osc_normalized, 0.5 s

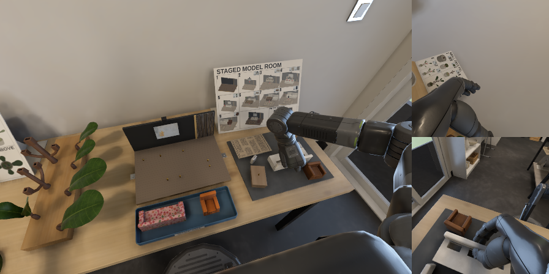R 349 -453 55, 23 -42 -88, -97 -1 -26, 7, tips 15 35 124, 24 57 125, 6 59 125, -10 40 58, -21 40 52. L 249 483 378, 81 -57 13, -57 -82 -4, 96, tips 15 12 123, 21 -106 124, 4 -106 125, -13 -107 122, -28 -104 102. Base. Head -14 50. Camera 65 -20 664, 62 -16 -77, -25 -97 0

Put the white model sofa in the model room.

[0.090, 0.256, 0.305, 0.006, -0.001, -0.453, 1.00, 0.000, 0.000, 0.000, 0.000, 0.000, 0.000, 0.000, 0.000, 0.000, -0.003, 0.007, -0.007, 0.000, 0.000, 0.000, 0.000, 0.001, 0.000, 0.000, 0.000, 0.000, -1.00, 0.000, 0.000, 0.000, 0.000, 0.000, 0.000, 0.000, 0.000, 0.000, 0.000, 0.000, 0.000, 0.000, 0.000, 0.000, 0.000, 0.000, 0.000, 0.000, 0.000]
